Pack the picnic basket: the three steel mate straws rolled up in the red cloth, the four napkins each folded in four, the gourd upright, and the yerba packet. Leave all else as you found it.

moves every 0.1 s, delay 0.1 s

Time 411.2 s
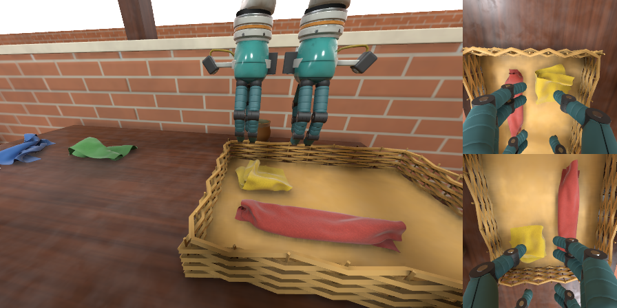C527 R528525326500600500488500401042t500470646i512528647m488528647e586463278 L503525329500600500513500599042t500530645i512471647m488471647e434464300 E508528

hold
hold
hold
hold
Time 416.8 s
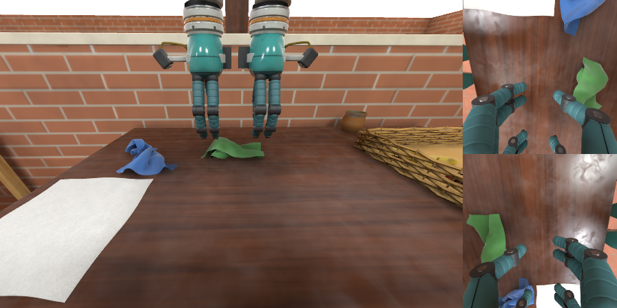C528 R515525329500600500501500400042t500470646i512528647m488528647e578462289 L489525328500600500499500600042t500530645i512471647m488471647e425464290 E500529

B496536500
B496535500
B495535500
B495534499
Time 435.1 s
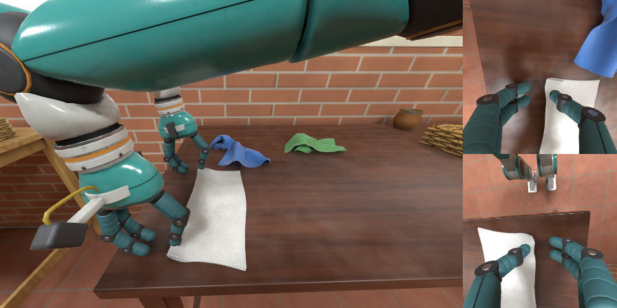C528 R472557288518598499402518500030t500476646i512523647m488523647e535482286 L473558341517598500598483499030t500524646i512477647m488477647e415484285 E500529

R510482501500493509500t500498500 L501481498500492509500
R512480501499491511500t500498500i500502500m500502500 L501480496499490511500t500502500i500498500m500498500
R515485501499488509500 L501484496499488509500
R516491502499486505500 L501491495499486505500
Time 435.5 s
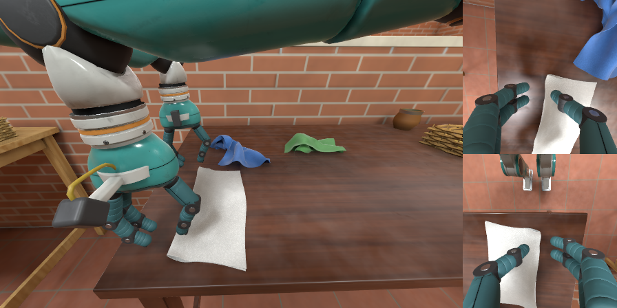C528 R476550289505600500401505490034t500474646i512525647m488525647e547479290 L472550340505600500599495511034t500526646i512475647m488475647e418478287 E500529

R517494503500484502500 L500495494499485502500
R519494504500484500500t500499500m500501500 L500495494500484500500
R521496505500484500500 L500495493500483500500
R523497505500483500500 L501496492500483500500
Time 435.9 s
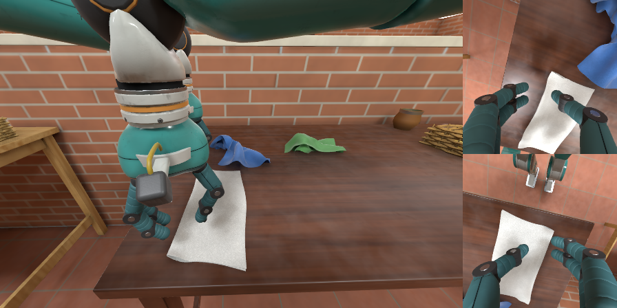C528 R484547290500600500405500467036t500473646i512526647m488526647e558477291 L473547337500600500594500533036t500527646i512474647m488474647e418476288 E500529

R523497506500483499500 L501497492500484500500
R521497507500484499500i500501500 L500498491499484500500i500499500m500499500
R519498508499484500500 L500498491499484500500
R518499509499484500500e516493498 L501499491500483499500
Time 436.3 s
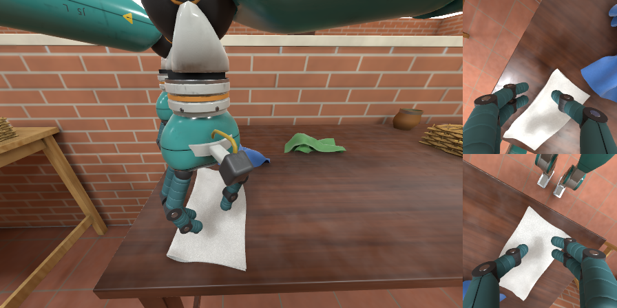C528 R493545293500600501417500444037t500473646i512526647m488526647e568475291 L473545334500600500583500556036t500527646i512474647m488474647e416475287 E500529

R515499509500484500500 L502499491500483499500
R511499509500483500500 L502499491500484500500
R509500509500483499500 L502500490500484500500
R508500511501484499500 L502500490500484500500
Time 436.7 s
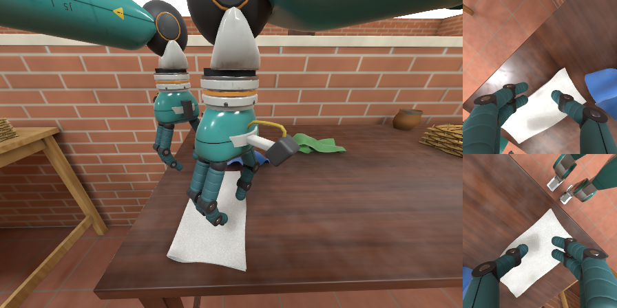C528 R500545296499600500434499425037t500473646i512526647m488526647e574473290 L474545330500600500566500575036t500527646i512473647m488474647e414475286 E500529

R508500511500484500500 L502500490499484500500
R507500512500484500500 L503501489499483500500
R507500513500483500500 L504501488500483500500
R506501514500483500500 L505501488500484500500
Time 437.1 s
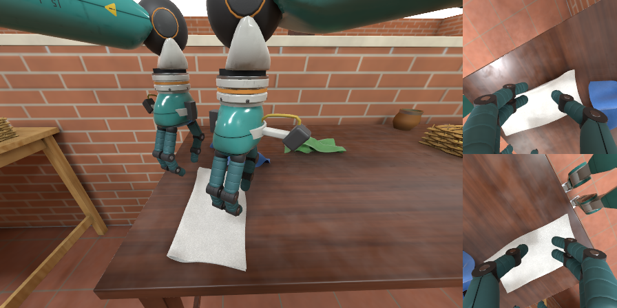C528 R504545301500600500454500411037t500473646i512526647m488526647e576472289 L475545325500600500545500589036t500527646i512473647m488474647e412475286 E500529

R505501515500484500500 L505501488500484500500
R505501515500484500500 L506501487500484500500
R504501516500483500500 L506501487500483500500
R503502516500484500500 L506502487499484500500
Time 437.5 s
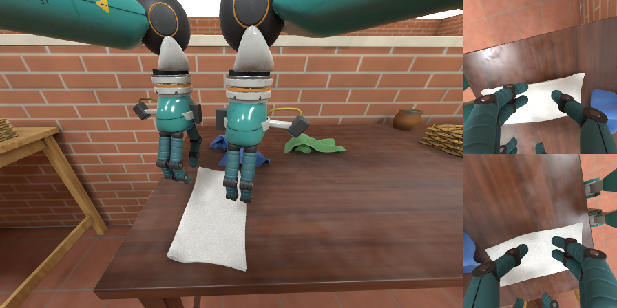C528 R506546308500600500478499402037t500473646i512527647m488526647e577472289 L477546320500600500521500598036t500527646i512473647m488474647e411476285 E500529

R501502513501487500500 L505502489499487500500
R501501509501491500500 L503501493500491500500
R501500505500495500500 L502500496500495500500
R500500502
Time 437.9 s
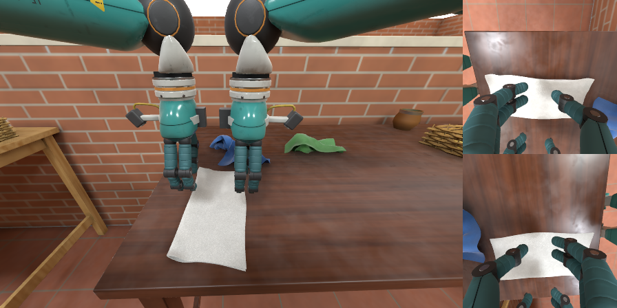C528 R507546314500600500498500400037t500473646i512527647m488526647e577473289 L479546315500600500502500600037t500527646i512473647m488474647e412477285 E500529

hold
hold
R499504499500501500500 L500505500500501500500
R498509499 L500510500
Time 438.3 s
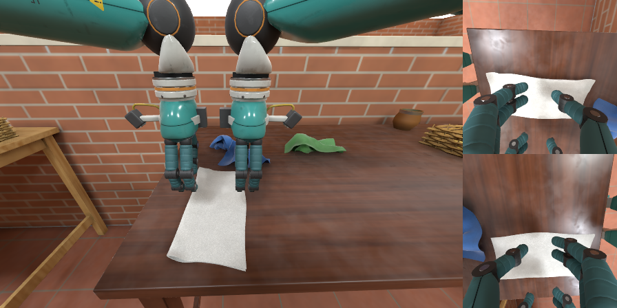C528 R507546314500600500500500400037t500473646i512527647m488526647e576473289 L479546315500600500500500600037t500527646i512473647m488474647e412477285 E500529

R497515499500502500500 L501515500499502499500
R496518498500502500500e494507501 L501518500499503499500
R496520497500502500500 L501520499499503500500
R496519498500502500500 L502519499
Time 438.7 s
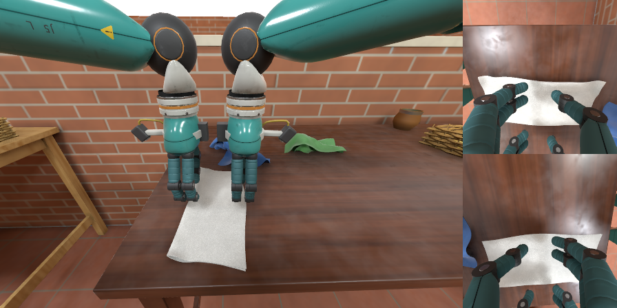C528 R505553313500600499497499400037t500473646i512527647m488526647e575476290 L480553314500600499504501600037t500527646i512473647m488474647e412480285 E500529

R497516498500502500500 L502516499500502500500
R498512499500502500500 L501511500
L500505500
hold
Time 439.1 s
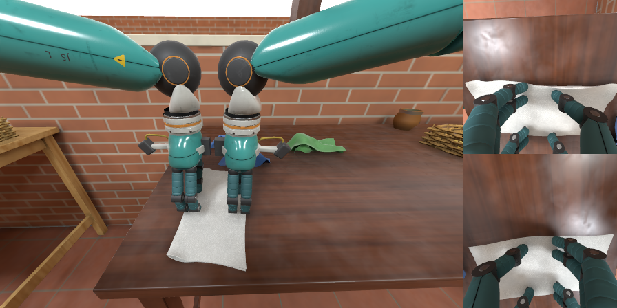C528 R504559313500600499494499400037t500473646i512527647m488526647e573480289 L480559314500600498506502600037t500527646i512473647m488474647e414484285 E500529

R500500499
hold
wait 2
R500501501 L500501500
R500503501 L500503500
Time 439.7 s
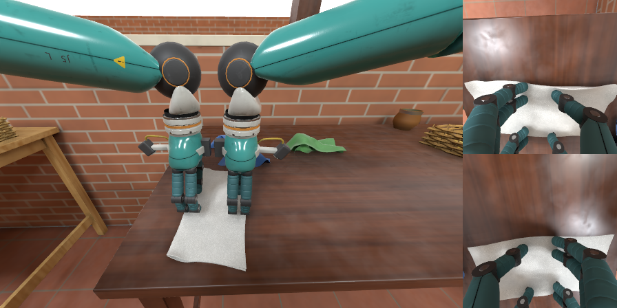C528 R504560312500600499494499400037t500473646i512527647m488526647e573480289 L480559314500600498506502600037t500527646i512473647m488474647e414484285 E500529

R500504500 L500504500
R500504499 L500504500
R500505499 L500505500t500501500
L500504500499500500500
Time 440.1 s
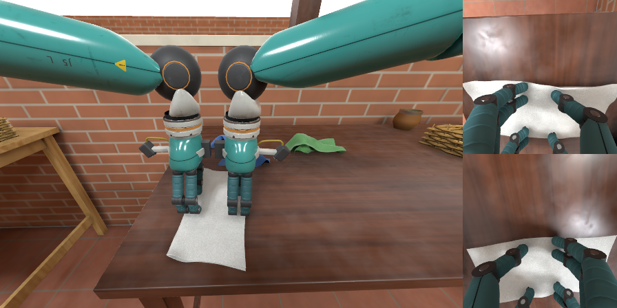C528 R504560313500600500494500400037t500473646i512526647m488526647e572481289 L480561314500600499506501600036t500526645i512473647m488474647e414485285 E500529

L500504500t500502500
Lt500502500
Rm500501500 Lt500503501
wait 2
R500504500t500503499i500499500m500499500 L500503500t500500501i500502500m500502500
Rt500508498i500495499m500495499 Lt500494499i500506499m500506499
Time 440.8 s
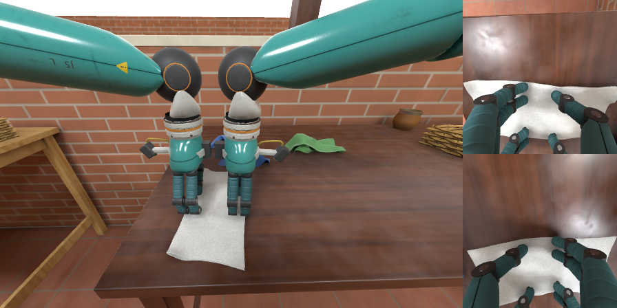C528 R504561313500600500494500400037t500472645i512526646m488526646e572481289 L480561314500600498506502600036t500526645i512474647m488474647e414485285 E500529

R500503500498500500500t500512497i500491498m500491498 L500503500499500500500t500489497i500510498m500509498
Rt500512497i500491498m500491498 L500503500498500500500t500488496i500510497m500510497
Rt500509498i500492499m500492499 Lt500490497i500508498m500508498
Rt500506499i500494499m500494499 L500501500499500500500t500493499i500506499m500506499
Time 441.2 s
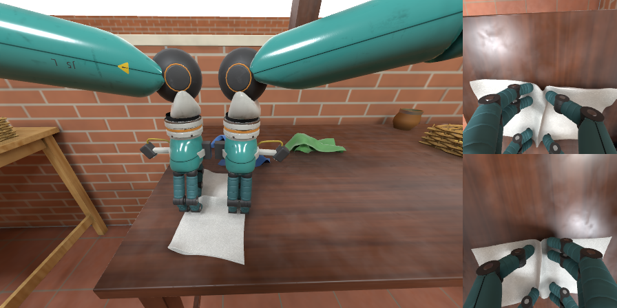C528 R504561313500600498494498400017t500485642i512518644m488518644e572481289 L480561314500600497506503600016t500516642i512483644m488483644e414485285 E500529

R500502500499500500500t500505499i500494499m500494499 L499502500499500500500i500505500m500505500
R500503500t500505499i500495499m500495499 Lt500496500i500505500m500505500
R500503500499500500500i500496500m500495500 L500503500499500500500t500496499i500505499m500505499
R500504500t500504500i500496500 L500504500t500495499i500505499m500504499
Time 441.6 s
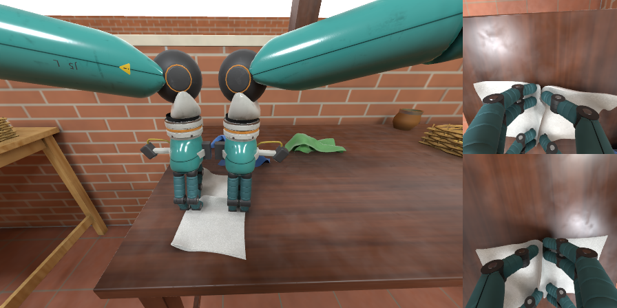C528 R504561313499600497494497400006t500490641i512512643m488512644e572481289 L480561314500600496506504600006t500511642i512488644m488489644e415486285 E500529

R500504500499500500500t500504499m500496499 L499504500499500500500i500505499m500504499
R501505500498500499500t500505499i500496499m500495499 L499504501
R501505500i500495499 L499504501498500500500t500496499i500505499m500504499
R501504500t500505499m500495499
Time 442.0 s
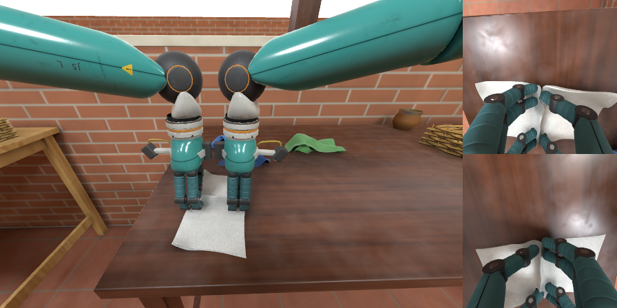C528 R504561313500600496494496400003t500491642i512510644m488511644e571482289 L480562314501600495506505600003t500509642i512489644m488490644e415486285 E500529

R501504500499500500500m500495499 Lt500496499
Rt500505499i500496499 L499504500499500501500i500506499m500504499
Rm500494499 Lt500496499
R501504499499500499500 Lt500495499m500505499
